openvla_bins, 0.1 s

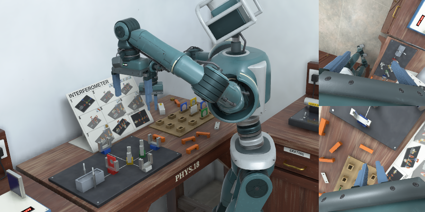R -33 7 2101, 6 92 38, -100 5 3, 22. L -82 -34 1391, 6 93 37, -82 -17 54, 110. Base. Camera 1824, -7 -92 -38

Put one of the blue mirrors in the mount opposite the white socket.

139 122 146 128 138 132 50 128 128 128 128 128 128 255 128 128 128
